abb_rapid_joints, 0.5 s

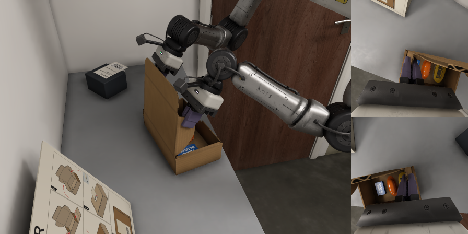R joints 18 10 -30 106 2 -87 30, 533 -115 178, 55 2 -84, 3 -100 -1, 2. L joints 19 12 -35 108 -2 -93 44, 513 114 177, 54 8 -84, 15 -99 0, 2. Torso joints 592. Base. Camera 743 689 686, -25 -74 -62, -94 33 -1
T_ROB_R: MoveAbsJ [18.1,10.3,-29.7,106.2,2.1,-87.4,30.1], vmax, fine, tool0;
T_ROB_R: g_MoveTo 2.0;
T_ROB_L: MoveAbsJ [18.7,12.1,-35.2,108.4,-2.1,-92.9,44.1], vmax, fine, tool0;
T_ROB_L: g_MoveTo 2.0;
Set_torso [591.7];
Set_base [0.0,0.0,0.0];

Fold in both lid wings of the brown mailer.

T_ROB_R: MoveAbsJ [4.6,13.7,-32.1,112.1,-15.8,-63.8,39.4], vmax, fine, tool0;
T_ROB_R: g_MoveTo 0.0;
T_ROB_L: MoveAbsJ [7.5,15.6,-41.7,112.7,-26.0,-74.4,56.6], vmax, fine, tool0;
T_ROB_L: g_MoveTo 0.0;
